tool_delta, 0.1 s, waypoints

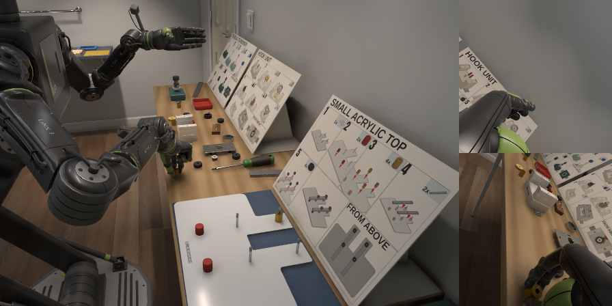R -163 522 866, 3 100 8, 28 -8 96, 9, tips 16 36 124, 24 58 125, 6 60 125, -9 40 60, -21 40 54. L -136 177 1144, 64 -7 -76, -76 4 -65, 96, tips 15 12 123, 21 -106 124, 4 -106 125, -13 -107 122, -28 -104 102. Base. Camera 544, 0 47 88, 100 0 0

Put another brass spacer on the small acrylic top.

R480492442499500501491t501514495i499494498m500491496r499500497l500500498 L500500500500500500500 B500499500
